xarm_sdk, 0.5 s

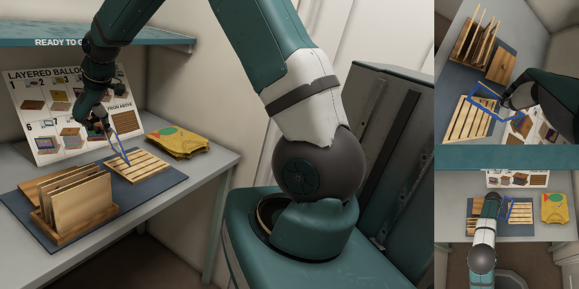R 343 -494 185, -45 -35 -82, 87 2 -49, 0, tips 15 41 125, 16 55 126, 6 45 65. Base. Camera 305 258 534, -33 -83 -44, -94 30 15
arm.set_servo_cartesian([342.7, -494.3, 185.1, -149.5, 17.2, 101.5])
arm.set_gripper_position(0)
arm.move_thumb(14.9, 40.7, 125.1)
arm.move_index(16.1, 54.9, 126.0)
arm.move_middle(6.4, 45.0, 64.9)
base.move(0.0, 0.0, 0.0)

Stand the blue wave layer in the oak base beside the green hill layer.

arm.set_servo_cartesian([368.7, -469.4, 191.1, -142.5, 6.5, 131.2])
arm.move_thumb(15.4, 49.7, 121.7)
arm.move_index(17.5, 45.6, 123.0)
arm.move_middle(6.4, 44.9, 64.7)
base.move(-0.1, 0.0, 0.0)
